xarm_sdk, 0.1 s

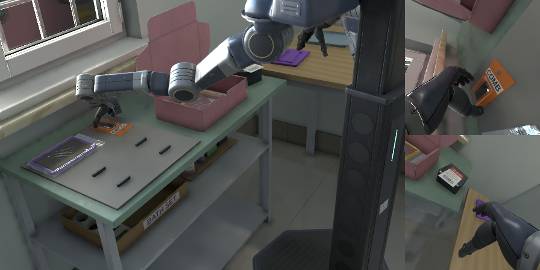R 342 -361 141, 0 0 -100, 100 0 0, 96, tips 15 -12 123, 21 106 124, 4 106 125, -13 107 122, -28 104 102. L 676 383 40, 44 10 -89, -32 95 -5, 72, tips 15 -4 124, 21 -91 125, 4 -91 125, -12 -91 121, -28 -93 108. Base. Camera -588 1017 747, 66 -56 -51, -68 -73 -7
right.set_servo_cartesian([341.9, -360.7, 141.1, -179.9, 0.0, 90.0])
right.set_gripper_position(850)
right.move_thumb(14.9, -12.0, 123.1)
right.move_index(21.1, 105.6, 124.2)
right.move_middle(3.9, 106.3, 125.3)
right.move_ring(-12.5, 106.7, 121.6)
right.move_little(-28.2, 104.3, 102.2)
left.set_servo_cartesian([675.6, 383.4, 39.6, -176.9, 26.9, -160.2])
left.set_gripper_position(639)
left.move_thumb(14.7, -3.6, 124.3)
left.move_index(20.9, -90.9, 125.3)
left.move_middle(3.8, -90.6, 124.9)
left.move_ring(-12.5, -91.0, 121.4)
left.move_little(-27.6, -92.6, 108.0)
base.move(0.0, 0.0, 0.0)

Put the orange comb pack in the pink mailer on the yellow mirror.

right.set_servo_cartesian([342.0, -360.6, 141.1, -179.9, 0.0, 90.0])
left.set_servo_cartesian([675.2, 382.9, 27.9, -177.0, 26.9, -160.2])
left.move_thumb(14.7, -3.8, 124.7)
left.move_index(20.9, -90.0, 124.8)
left.move_middle(4.6, -90.7, 124.9)
left.move_ring(-12.5, -90.8, 121.4)
left.move_little(-27.6, -92.6, 108.1)
base.move(-0.1, 0.0, 0.0)
